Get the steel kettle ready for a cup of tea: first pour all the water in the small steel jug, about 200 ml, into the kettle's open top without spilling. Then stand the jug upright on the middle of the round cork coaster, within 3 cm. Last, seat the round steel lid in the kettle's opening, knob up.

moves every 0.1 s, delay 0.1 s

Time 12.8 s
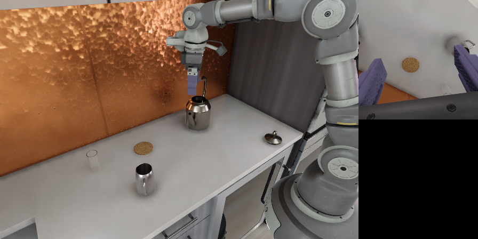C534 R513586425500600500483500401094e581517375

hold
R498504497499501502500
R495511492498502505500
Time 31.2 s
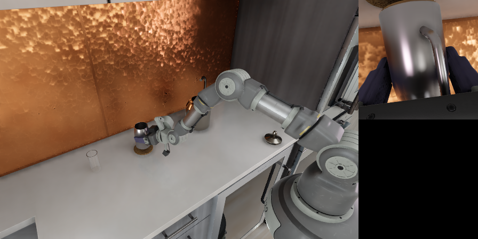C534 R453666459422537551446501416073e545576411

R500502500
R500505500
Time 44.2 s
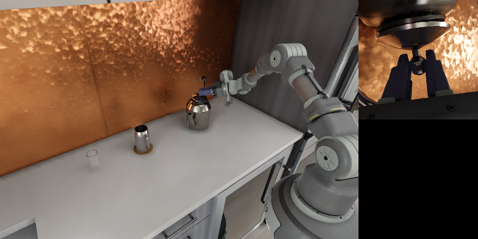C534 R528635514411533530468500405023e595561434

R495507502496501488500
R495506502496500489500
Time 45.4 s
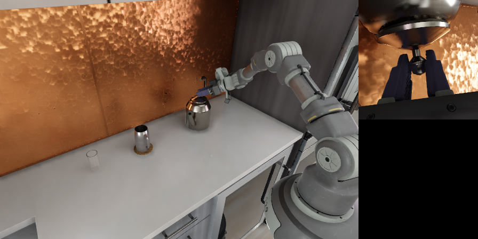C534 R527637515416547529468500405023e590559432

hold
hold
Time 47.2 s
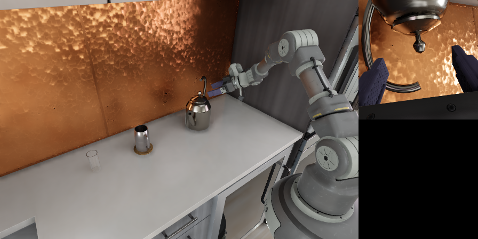C534 R545629509417547529467501406088e597549427

R543476485
R532482489
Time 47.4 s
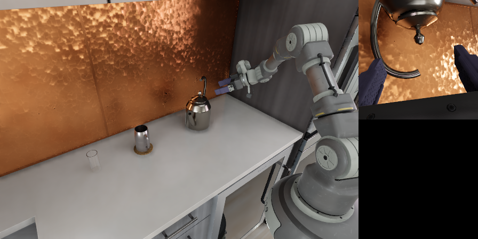C534 R555623505417547529467500406094e602542423

R519489494
hold
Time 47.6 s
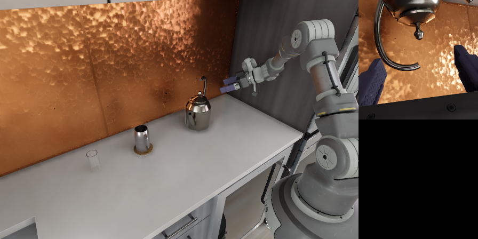C534 R559621504417547529468500405094e604540421

hold
hold
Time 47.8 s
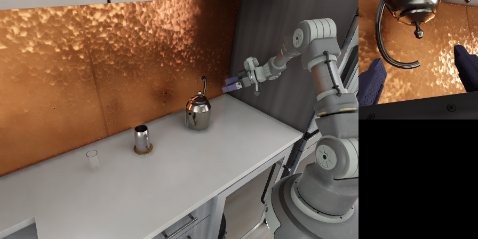C534 R559621504416547528468500405094e604540421

hold
R500500499
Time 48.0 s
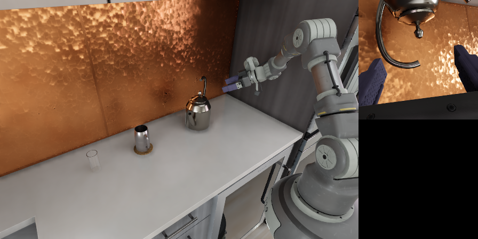C534 R560621504416547528468500405094e604540421

hold
hold
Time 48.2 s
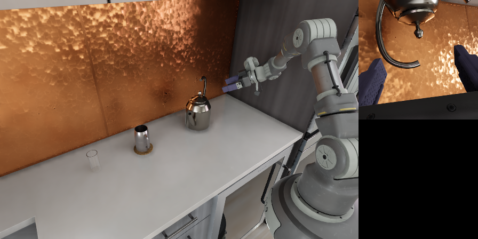C534 R560621504416547528468500405094e604540421

hold
hold
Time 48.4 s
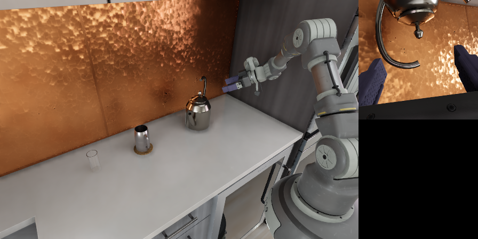C534 R560621504416547528468500405094e604540421

hold
hold
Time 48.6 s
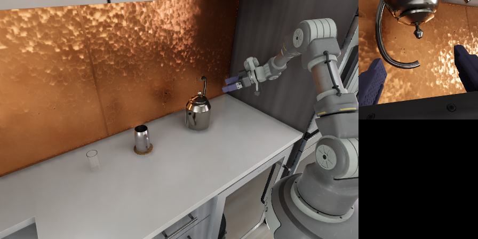C534 R559621504416547528468500405094e604540421

hold
hold
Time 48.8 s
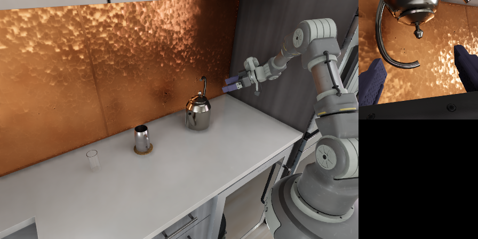C534 R559621504416547528468500405094e604540421

hold
hold
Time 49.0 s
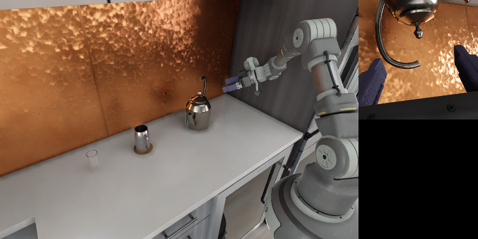C534 R559621504416547528468500405094e604540421

hold
hold
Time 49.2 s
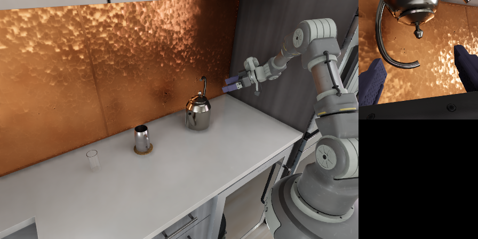C534 R559621504416547528468500405094e604540421

done
